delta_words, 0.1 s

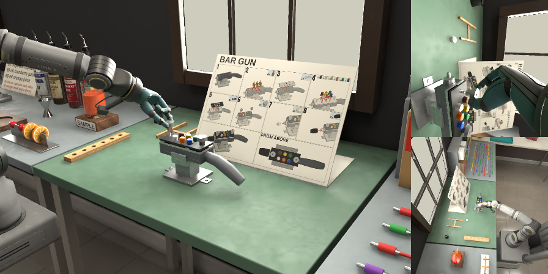R -115 365 1026, 60 77 -22, 34 0 94, 11, tips 13 23 104, 13 55 105, 6 37 53. Base. Camera 1284, -2 37 93, 100 5 0

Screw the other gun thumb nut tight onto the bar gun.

R near 2 tipaway 0 close 11t501508498i501492498m500500500 B500500500
